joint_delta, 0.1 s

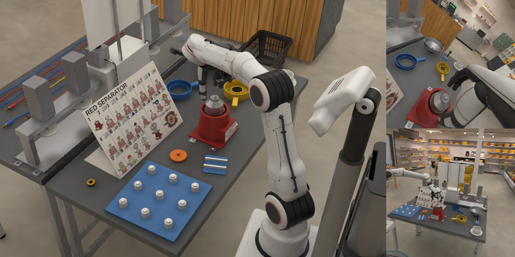R joints 39 18 89 -58 72 59, 482 -480 999, 0 0 -100, -21 -98 1, 81, tips 21 15 177, 34 117 178, 9 117 179, -14 57 94, -30 55 84. Torso joints 424. Base. Camera -19 950 2086, 29 -71 -65, -93 -38 0

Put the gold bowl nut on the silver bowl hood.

R452474529485523527479t500511500i500488500m500487499r500500500l500500500 B500500500
